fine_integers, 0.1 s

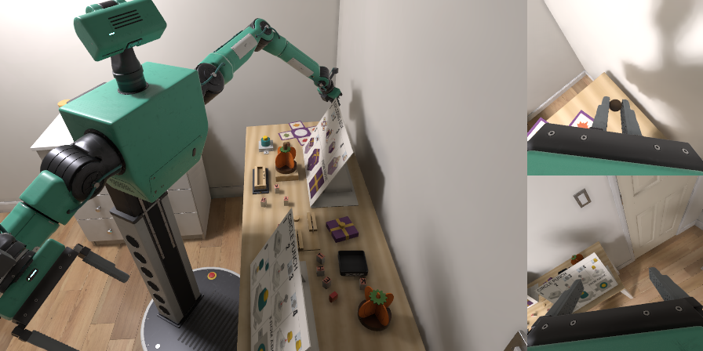R 423 -473 550, 71 24 -67, 18 -97 -15, 110. L 273 966 151, 19 48 -86, 93 -37 0, 19. Base. Camera 817 -586 1034, -42 65 -63, 87 49 -8
42331,-47315,55037,-26822,-1588,-11607,11000,27283,96566,15141,-22852,-15532,-6336,1909,0,0,0

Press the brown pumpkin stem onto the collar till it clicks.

42314,-47286,55031,-26806,-1588,-11617,11000,27651,95131,20418,-23363,-14989,-6411,0,1,3,4
